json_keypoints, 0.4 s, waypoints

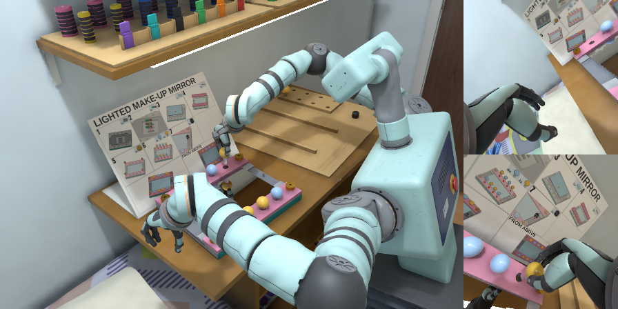R 594 20 99, 0 -1 -100, 87 -50 0, 23, tips 12 22 104, 18 57 105, 3 58 105. L 467 426 136, 0 0 -100, -100 -8 1, 42, tips 12 -12 104, 18 -66 105, 3 -67 105. Base. Camera 10 830 754, 47 -68 -56, -84 -54 -5
{"right": {"points": [594.4, 20.3, 219.5, 575.3, 30.4, 99.5, 612.9, 8.7, 99.5], "thumb": [12.2, 21.7, 104.2], "index": [18.0, 57.1, 105.3], "middle": [3.5, 58.3, 104.6]}, "left": {"points": [468.0, 426.6, 256.5, 436.4, 423.5, 136.7, 498.5, 428.6, 136.3], "thumb": [12.4, -11.9, 104.5], "index": [17.7, -66.4, 105.3], "middle": [3.2, -67.2, 104.9]}, "base": [0.0, 0.0, 0.000]}

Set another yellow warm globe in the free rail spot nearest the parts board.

{"right": {"points": [594.4, 19.8, 210.8, 581.9, 26.9, 90.9, 606.7, 12.6, 90.8], "thumb": [13.5, 33.6, 101.0], "index": [17.4, 48.5, 102.3], "middle": [3.6, 54.6, 103.6]}, "left": {"points": [468.0, 427.0, 256.4, 436.7, 423.9, 136.6, 498.1, 428.9, 136.2], "thumb": [12.2, -12.8, 104.6], "index": [17.6, -66.4, 105.3], "middle": [3.2, -67.2, 105.0]}, "base": [0.1, 0.0, 0.000]}
